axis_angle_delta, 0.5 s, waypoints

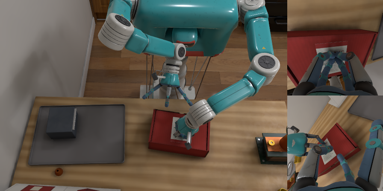R 419 -75 967, 79 -11 -61, -60 8 -79, 19, tips 0 -16 123, 96 0 108, 0 16 123, -96 0 108. L 525 -18 912, -5 -23 -97, 61 -78 15, 4, tips 0 10 123, 7 0 122, 0 -7 122, -10 0 123. Base. Camera 944 -151 1899, -51 -2 -86, -3 100 0

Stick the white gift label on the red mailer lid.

right position: -0.5 -8.1 2.0; rotation: 0.13 0.67 0.73 0.6; gripper: 3.1; thumb: 0.0 -0.7 0.0; index: -0.1 0.0 0.1; middle: 0.0 0.7 0.0; ring: 0.0 0.0 0.0
left position: 0.0 0.0 -1.0; rotation: 0.49 0.86 -0.15 0.4; gripper: 1.7; thumb: 0.0 0.0 0.0; index: 1.4 0.0 0.6; middle: 0.0 -1.3 0.5; ring: 0.0 0.0 0.0
base: 0.0 0.0 0.0
